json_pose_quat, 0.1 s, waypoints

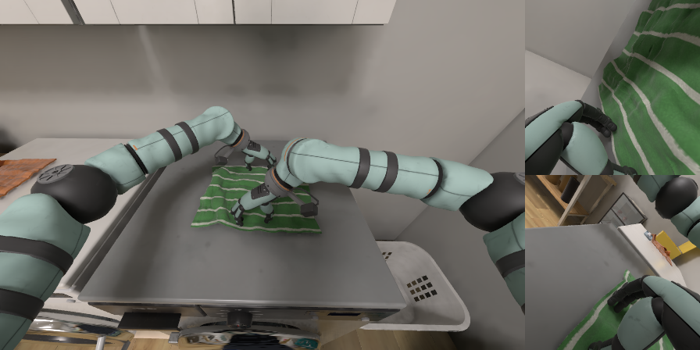R 487 22 102, 0 2 -100, -4 100 2, 50, tips 10 8 104, 18 70 105, 3 71 105. L 690 10 102, 25 -1 -97, -5 100 -3, 50, tips 11 -8 104, 17 -70 105, 3 -71 105. Base. Head 0 24. Camera 243 0 468, 75 0 -66, 0 -100 0
{"right": {"position": [0.487, 0.022, 0.102], "rotation": [0.002, -0.021, 1.000, 0.012], "gripper": 0.050, "thumb": [0.010, 0.008, 0.104], "index": [0.018, 0.070, 0.105], "middle": [0.003, 0.071, 0.105]}, "left": {"position": [0.690, 0.010, 0.102], "rotation": [0.124, -0.027, 0.992, -0.011], "gripper": 0.050, "thumb": [0.011, -0.008, 0.104], "index": [0.017, -0.070, 0.105], "middle": [0.003, -0.071, 0.105]}, "base": [0.000, 0.000, 0.000], "head": [0.001, 0.420]}

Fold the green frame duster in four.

{"right": {"position": [0.489, 0.022, 0.098], "rotation": [0.000, -0.021, 1.000, 0.016], "thumb": [0.013, 0.008, 0.105], "index": [0.018, 0.071, 0.105]}, "left": {"position": [0.691, 0.010, 0.096], "rotation": [0.121, -0.026, 0.992, -0.010], "thumb": [0.014, -0.008, 0.104], "index": [0.019, -0.070, 0.105], "middle": [0.004, -0.071, 0.105]}, "head": [0.004, 0.419]}
